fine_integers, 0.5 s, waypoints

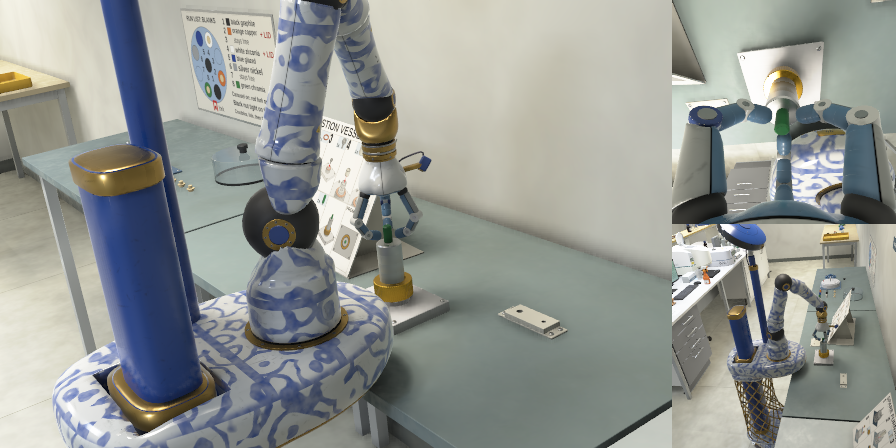R 340 132 150, 1 1 -100, -59 -81 -1, 30, tips 0 -23 132, 20 12 133, -20 11 132. Base. Camera -465 -1018 715, 49 80 -35, 82 -55 -12
33992,13194,15022,-29786,9750,-74,2964,0,-2282,13219,1984,1153,13268,-1962,1141,13248,0,0,0

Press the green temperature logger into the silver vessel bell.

34066,13222,18359,-29569,9682,-344,2954,0,-2274,13219,2033,1205,13267,-2038,1140,13244,21,-15,-1
